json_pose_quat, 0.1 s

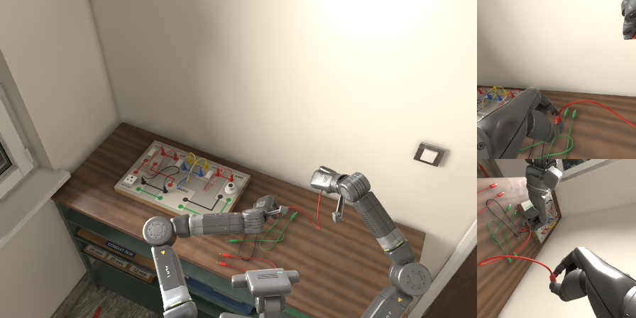R 603 -116 1182, 57 -16 -80, 25 97 -1, 1, tips 12 35 124, 16 58 126, 7 45 65, -10 43 58, -22 41 53. L 566 24 1032, 26 -46 -85, -95 -28 -14, 1, tips 15 -35 124, 16 -58 125, 7 -45 62, -10 -43 56, -22 -42 51. Base. Camera -405 0 2364, 67 12 -74, 20 -98 2
{"right": {"position": [0.603, -0.116, 1.182], "rotation": [0.310, 0.118, 0.942, -0.044], "gripper": 0.001, "thumb": [0.012, 0.035, 0.124], "index": [0.016, 0.058, 0.126], "middle": [0.007, 0.045, 0.065], "ring": [-0.010, 0.043, 0.058], "little": [-0.022, 0.041, 0.053]}, "left": {"position": [0.566, 0.024, 1.032], "rotation": [0.106, 0.759, -0.590, 0.253], "gripper": 0.001, "thumb": [0.015, -0.035, 0.124], "index": [0.016, -0.058, 0.125], "middle": [0.007, -0.045, 0.062], "ring": [-0.010, -0.043, 0.056], "little": [-0.022, -0.042, 0.051]}, "base": [0.000, 0.000, 0.000]}

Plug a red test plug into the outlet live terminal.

{"right": {"position": [0.609, -0.115, 1.170], "rotation": [0.264, 0.190, 0.944, -0.061], "gripper": 0.000, "thumb": [0.014, 0.042, 0.122], "index": [0.017, 0.050, 0.123], "ring": [-0.010, 0.043, 0.057], "little": [-0.021, 0.041, 0.053]}, "left": {"position": [0.565, 0.038, 1.051], "rotation": [0.113, 0.775, -0.566, 0.258], "gripper": 0.000, "thumb": [0.017, -0.049, 0.119], "index": [0.018, -0.044, 0.120]}}
